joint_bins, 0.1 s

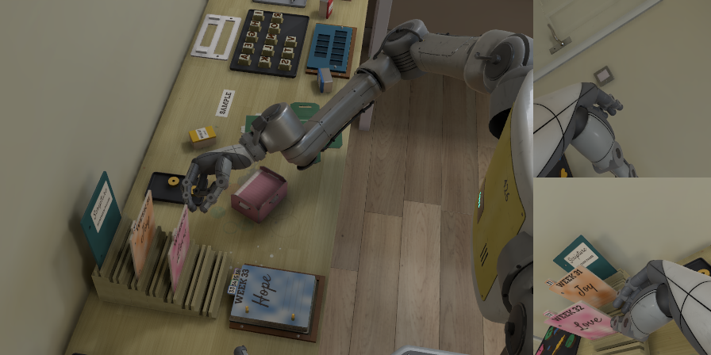R joints 27 55 -58 107 1 -13 142, 624 -125 135, 12 93 -33, 96 -19 -19, 12, tips 16 37 134, 26 65 135, 7 65 135, -11 43 72. L joints 3 94 -48 139 -59 -67 -138, 486 331 371, 79 -60 12, -61 -79 -2, 104, tips 9 10 133, 25 -112 135, 6 -113 135, -11 -113 131. Torso joints 773. Base. Camera 360 665 1176, 10 -64 -76, -98 -17 1

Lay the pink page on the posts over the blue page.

125 122 134 121 124 137 122 28 128 128 128 128 128 128 128 128 128 128 128 128 128 128 128 128 128 128 128 255 128 128 128 128 128 128 128 128 128 128 128 128 128 128 128 128
